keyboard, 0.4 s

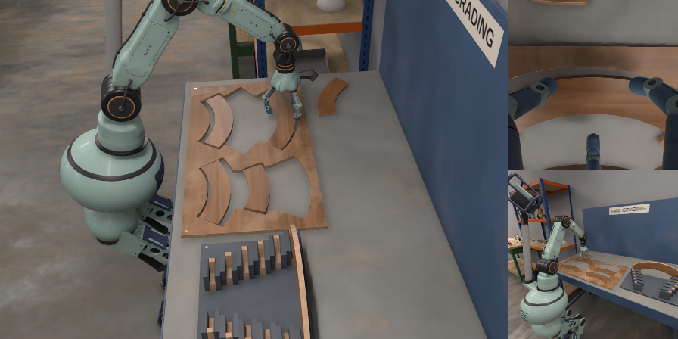R 53 1070 1563, 0 100 0, -46 0 -89, 92, tips 0 -54 146, 47 27 147, -47 27 146. Base. Camera 1115, -3 65 76, 100 5 0

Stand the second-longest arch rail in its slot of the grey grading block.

> a3 f21 w3
